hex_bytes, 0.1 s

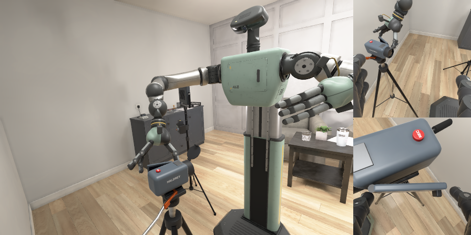R -87 297 549, -1 83 -56, -96 -15 -21, 113, tips 0 -67 145, 23 100 131, 0 63 147, -23 98 133. L 311 107 489, -79 39 48, 53 4 84, 126, tips 0 76 145, 23 -74 147, 0 -74 147, -23 -74 147. Camera 1323, -2 21 98, 100 9 0

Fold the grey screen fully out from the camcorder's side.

8018037F180080080018780080C7FC80080F7F08008008008008107F1800800801800800800000800800800800800800800800800800800800
